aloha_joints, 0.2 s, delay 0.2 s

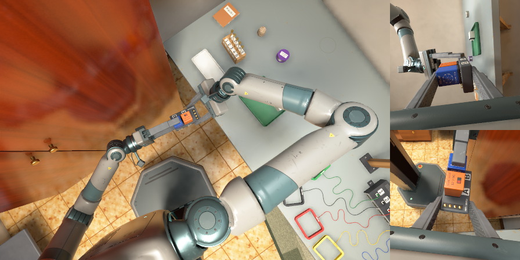R joints 70 87 -95 125 -73 54 -63, 374 -343 142, -4 55 -83, 100 -1 -5, 65. L joints 15 8 -55 108 -104 37 -141, 369 -268 163, -1 -100 -3, -5 3 -100, 76. Torso joints 783. Camera 242 -289 1091, 8 -3 -100, -44 -90 -1
[0.258, 0.136, -0.966, 1.886, -1.811, 0.640, -2.460, 0.60, 1.227, 1.518, -1.650, 2.185, -1.268, 0.943, -1.106, 0.50, 0.783]

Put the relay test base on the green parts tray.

[0.257, 0.138, -0.965, 1.889, -1.808, 0.639, -2.460, 1.00, 1.227, 1.518, -1.650, 2.188, -1.276, 0.941, -1.099, 0.43, 0.783]
